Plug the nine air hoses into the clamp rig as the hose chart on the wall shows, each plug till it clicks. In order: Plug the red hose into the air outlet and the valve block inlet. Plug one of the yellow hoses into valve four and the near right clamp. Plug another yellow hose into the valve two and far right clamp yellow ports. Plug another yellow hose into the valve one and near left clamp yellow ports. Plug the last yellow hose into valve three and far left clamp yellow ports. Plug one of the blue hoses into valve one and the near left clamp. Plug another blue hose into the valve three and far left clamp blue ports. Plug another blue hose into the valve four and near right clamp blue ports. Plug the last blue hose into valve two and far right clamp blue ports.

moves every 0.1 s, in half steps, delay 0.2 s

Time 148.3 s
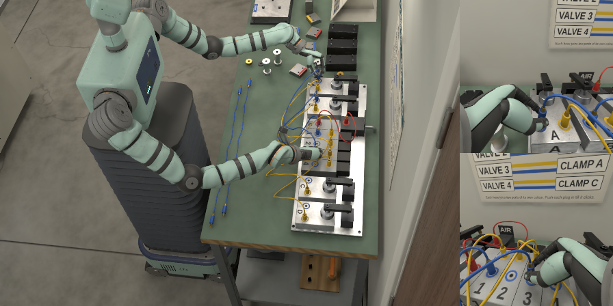C554 R527884528524571567594500467003t513528605i513550606m506537556e425846482 L538884616510571430401500486003t514472604i513449606m506463556e438852632

Rt501511496i502488496 Lt500494498i501506498
Rt501518494i503482493 L498498501t500489496i502511496
Rt503525490i505476489m500500499 L499498504t501484494i503517493m500500499
R498504499i505476488m500500498 L499502502t501481492i503519492m500500498
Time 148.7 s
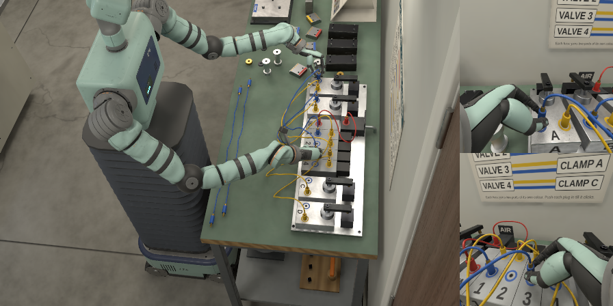C554 R527884528524571567594500467003t513528604i513549605m506537555e425846482 L538884616510571430401500486003t514471604i513450605m506463556e438852632

R498508499 L498508499t501479492i503521491
R498510499 L498510499t501479491i504522490m500500498
R498512499t502525489 L498512499
Lt499479491
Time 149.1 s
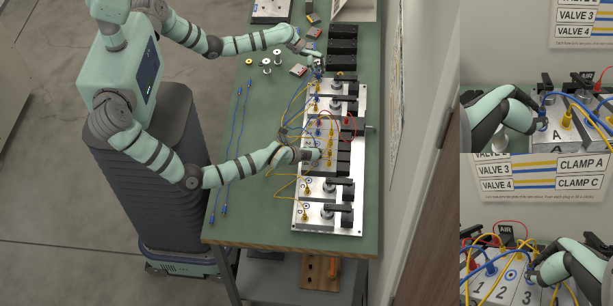C554 R527885528524571567594499467002t514528605i513548605m506537553e425846482 L538885616510571430401500486001t516470604i515450605m506463554e438852632

hold
R499502502 L498508501
R499498502 L496504501
hold
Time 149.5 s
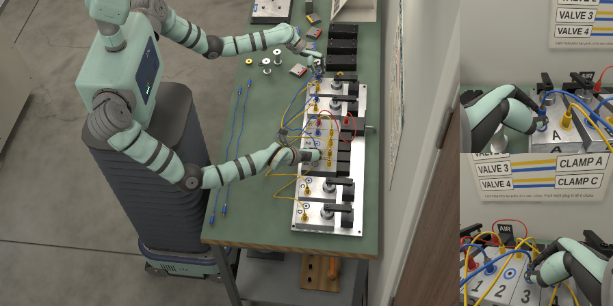C554 R527886527524571567594500467002t514528605i513548605m506537553e426846482 L538885616511571430401501486001t516470603i513450605m506463553e438852632

hold
hold
L496494499t498482492i504521491
L497484497t497485494i503518493
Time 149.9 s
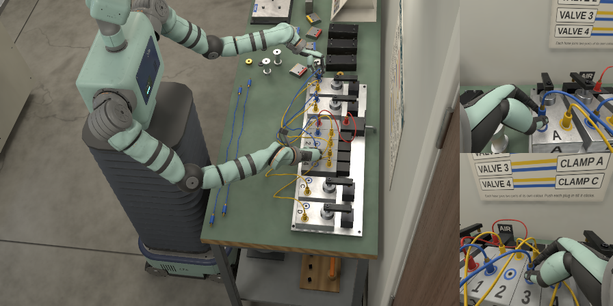C554 R527886528524571567594500467002t514528605i513548605m506537553e426846482 L538885616510571430401500486001t516470603i513450605m506463553e438852633

L497482497t497487495i503516494
L499486498t498493498i502510497m500499499
L499490498t499497499i501506498
Lt501497499m500500501
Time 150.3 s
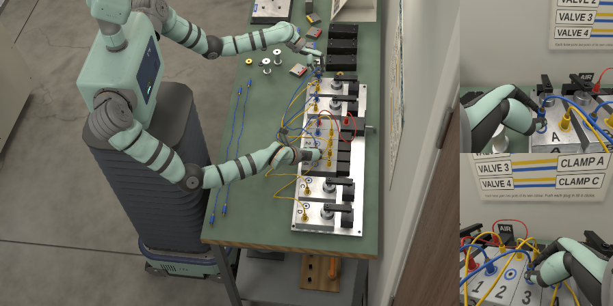C554 R527886528524571566594500467002t514528605i513548605m506537553e425846482 L538883616510571430401500486002t511470603i513449605m506462553e438852633

Lt502496499i500505499
Lm500501502
Li501504499m500500502
hold
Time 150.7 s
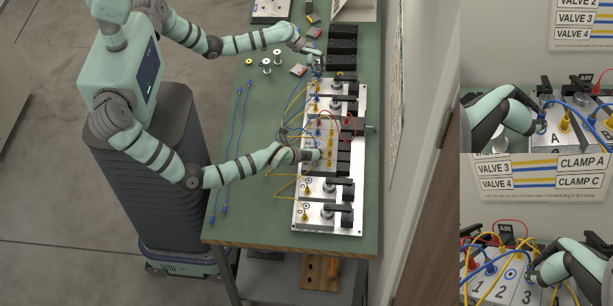C554 R527886528524571566594500467002t514528605i513548605m506537553e425846482 L538882616510571430401500486004t511472604i513449606m506463554e438852633

L497500497
L498502491
L498504491t502496499m500501501
L499502496i500504499
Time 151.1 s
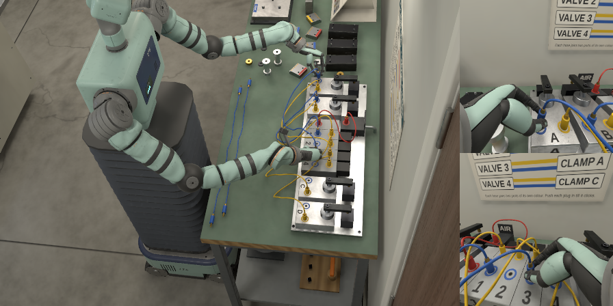C554 R527886528524571566594500467002t514528605i513548605m506537553e425846482 L538883615510571430401500486004t511472604i514449606m506462555e437852632

L499502498
L498504499
L498504499
L498502499
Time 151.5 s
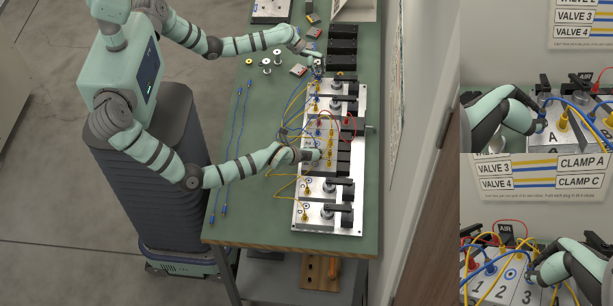C554 R527886528524571566594500467002t514528605i513548605m506537553e425846482 L538884615510571430401500486003t512472604i513449606m506463556e438852632

L500500500
hold
hold
hold
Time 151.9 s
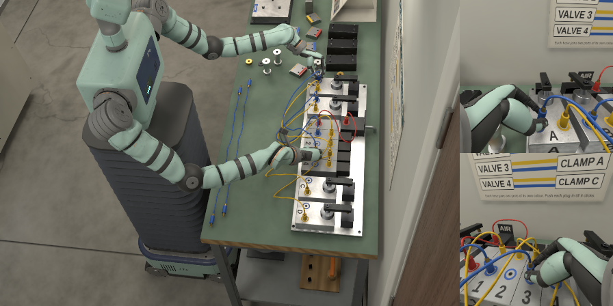C554 R527886528524571566594500467002t514528605i513548605m506537553e425846482 L538885615510571430401500486003t513472604i513449606m506463556e438852632

L497498503t500492498i501508498
L496500507t501490497i502510497m500499499
L497504505t501489496i502511496m500499498
L498508501t501487495i502514495
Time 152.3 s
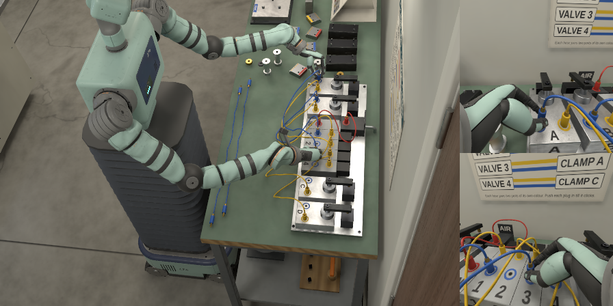C554 R527886528524571566594500467002t514528605i513548605m506537553e425846482 L538885616510571430401500486003t513471604i513450606m506463556e438852632

L499510498t501484494i502516494m500500498
L497510497t501482493i503518492
L496508499t500481492i503520491
Lt501479491i503522490
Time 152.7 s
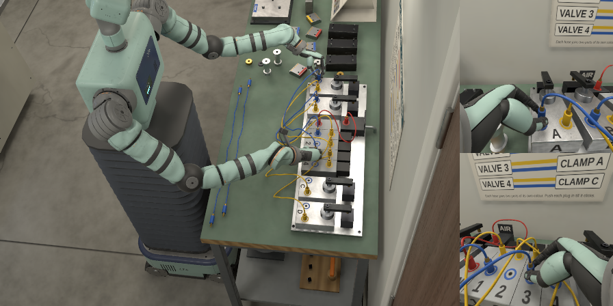C554 R527886528524571566594500467002t514528605i513548605m506537553e425846482 L538887616510571430401500486002t514471603i515450606m506463553e438852632

L499498498500500500500
L499496498
hold
hold
